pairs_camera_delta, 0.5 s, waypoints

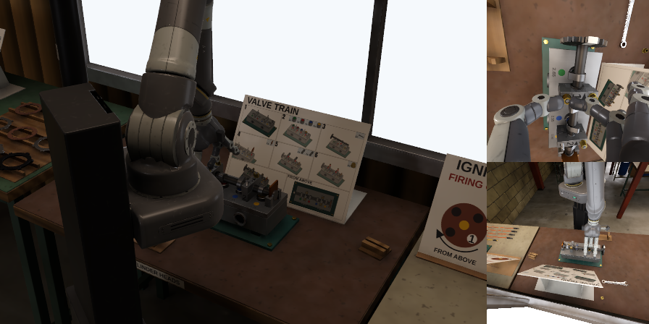R -99 21 1782, 8 78 63, 49 -58 65, 8, tips 0 -19 158, 30 111 168, 0 12 159, -30 107 171. Base. Camera 1078, 0 -86 -51

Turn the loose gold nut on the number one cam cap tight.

position x=+1 y=+1 z=+0 rotation rx=+0.0 ry=+52.1 rz=+30.4 grip=-8 thumb thumb_x=+0 thumb_y=+6 thumb_z=-4 index index_x=+0 index_y=-12 index_z=+7 middle middle_x=+0 middle_y=-7 middle_z=-3 ring ring_x=+0 ring_y=+2 ring_z=-2 | base forward=+0 left=+0 turn_left=-0.1
